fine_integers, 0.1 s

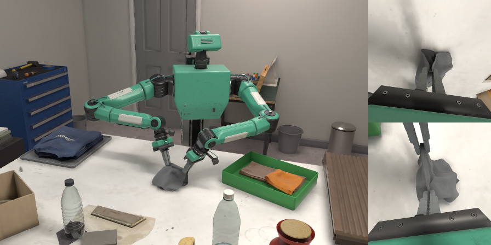R 498 -220 889, 38 23 -89, 72 -68 13, 3. L 579 -135 890, -22 -43 -88, 73 -67 15, 11. Base. Camera 2039 -301 1687, -93 10 -35, 10 100 2
49801,-21958,88895,-27374,-12363,-7020,345,57876,-13531,88990,25500,10677,-5401,1139,0,0,0

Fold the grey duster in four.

48776,-21127,87990,-27473,-12490,-7252,0,56948,-12592,88088,25449,10613,-5301,589,-1,-6,-3
